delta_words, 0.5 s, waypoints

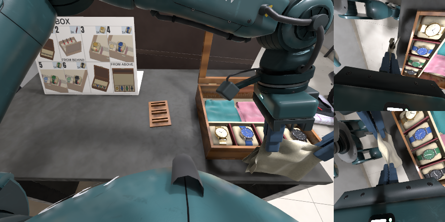R 298 255 120, -41 89 -19, 24 30 92, 3. L 209 256 137, 21 91 -35, 24 30 92, 3. Base. Head 6 49. Camera 431, 0 75 66, 100 0 0

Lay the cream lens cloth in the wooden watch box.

R right 26 down 42 near 4 tipnear 1 ccw 2 close 3 L right 25 down 43 near 7 tipnear 1 ccw 2 open 2 B500500500 E500500
